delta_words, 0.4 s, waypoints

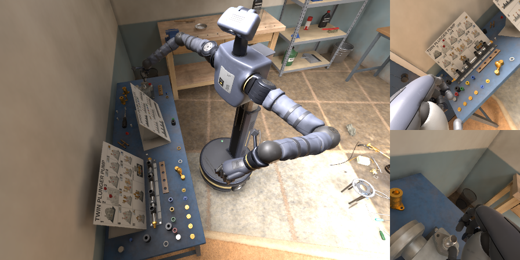R -469 942 1342, -12 99 -5, -47 -1 88, 17, tips 17 25 106, 17 69 108, 6 43 74, -10 40 64, -22 39 58. L 115 707 336, 0 100 0, 100 0 2, 23, tips 17 -21 106, 16 -73 108, 6 -44 74, -10 -40 66, -21 -39 60. Base. Camera 1860, -3 77 63, 100 4 0

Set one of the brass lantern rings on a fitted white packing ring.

R up 14 tipaway 0 close 1t500499500i500500500m500500500r500500501l500500501 L left 1 open 1t499501501i500500500m500500500r500500500l500500500 B500500499
